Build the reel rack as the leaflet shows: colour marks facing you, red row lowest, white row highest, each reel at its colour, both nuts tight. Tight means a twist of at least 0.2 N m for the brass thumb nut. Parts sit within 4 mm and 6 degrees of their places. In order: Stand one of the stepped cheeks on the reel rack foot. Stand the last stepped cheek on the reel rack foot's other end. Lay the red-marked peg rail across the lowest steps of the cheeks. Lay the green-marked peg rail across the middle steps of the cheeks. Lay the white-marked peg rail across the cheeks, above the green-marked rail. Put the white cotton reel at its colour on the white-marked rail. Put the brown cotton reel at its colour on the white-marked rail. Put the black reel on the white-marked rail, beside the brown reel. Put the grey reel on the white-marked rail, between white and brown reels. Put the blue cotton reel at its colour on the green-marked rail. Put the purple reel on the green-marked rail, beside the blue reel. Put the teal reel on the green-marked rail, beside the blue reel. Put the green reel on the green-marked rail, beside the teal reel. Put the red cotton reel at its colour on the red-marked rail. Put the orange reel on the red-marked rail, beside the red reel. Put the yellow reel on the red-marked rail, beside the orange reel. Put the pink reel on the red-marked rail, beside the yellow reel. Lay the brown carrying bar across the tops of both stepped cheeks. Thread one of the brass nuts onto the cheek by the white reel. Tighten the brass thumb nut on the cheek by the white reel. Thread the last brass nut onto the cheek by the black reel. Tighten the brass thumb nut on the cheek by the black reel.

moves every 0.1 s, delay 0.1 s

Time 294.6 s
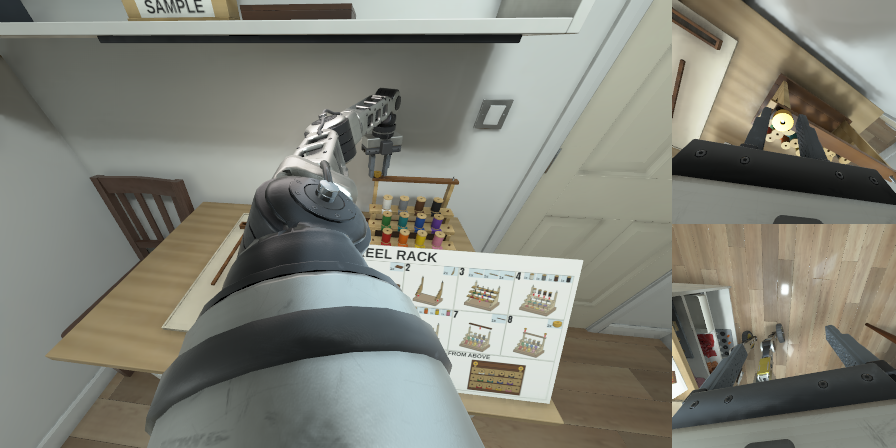C540 R602581167500600500519500402110e557532111 L533588419500600500594500535036e498539357 E580539

L500500500500448500500
L500500500500449500500
L500500500500449500500
L500500500500448500500
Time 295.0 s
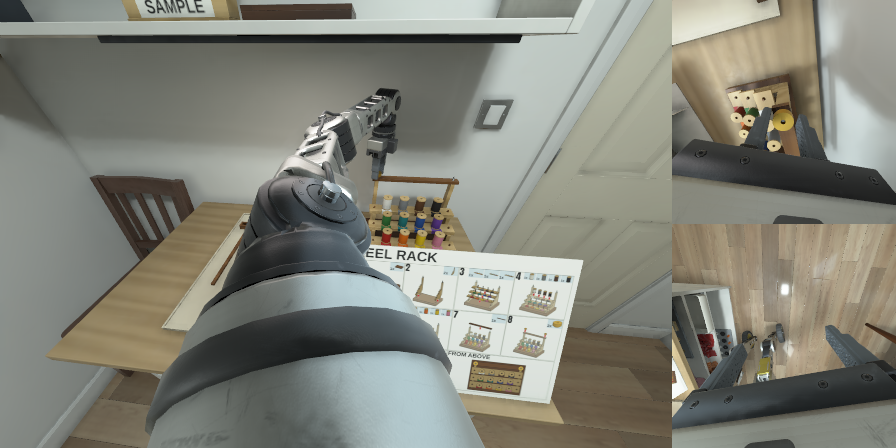C540 R602581167500600500519500402110e557532111 L533588419500600500533500594036e498540357 E580539

L501500500500448500500
L500500500500448500500
L500500500500448500500
L500500500500452500500e498497500
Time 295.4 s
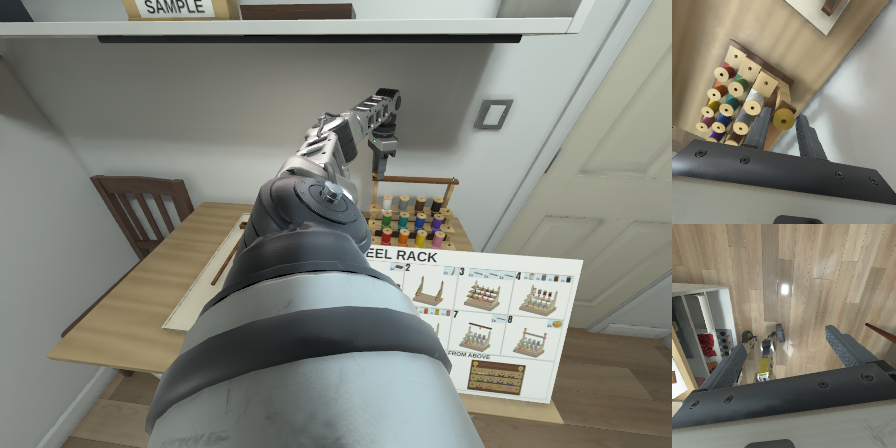C540 R602581167500600500519500402110e557532111 L533588419500600500465500594036e498540357 E580539

L500500500500470500500
L499499501500489500500
L500500500
hold
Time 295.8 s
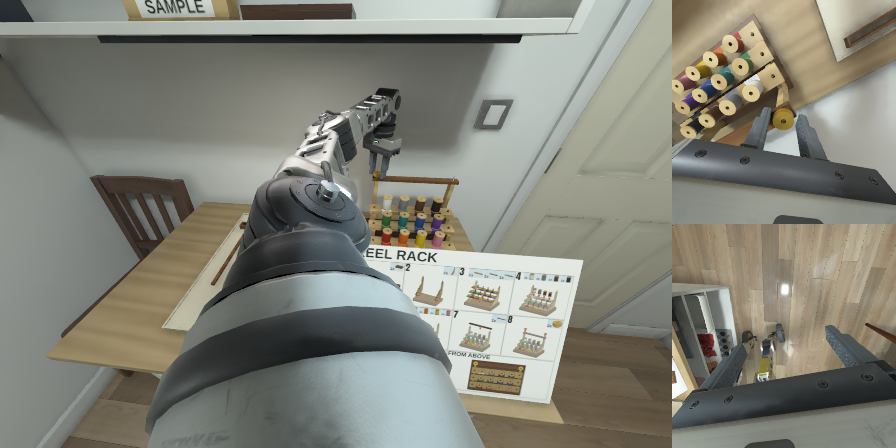C540 R602581167500600500519500402110e557532111 L533588419500600500434500575036e498539357 E580539

L500500500501504500464
L500500500501522500500
L500500500500541500500
L500500500500550500500
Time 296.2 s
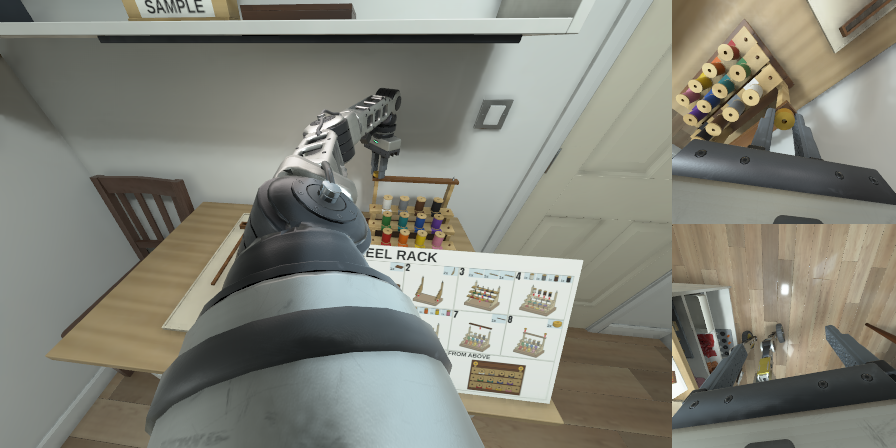C540 R602581167500600500519500402110e557532111 L533588419500600501452499588025e497539357 E580539

L500500500500552500500
L500500500500552500500
L500500501500552500500
L500500501500552500500
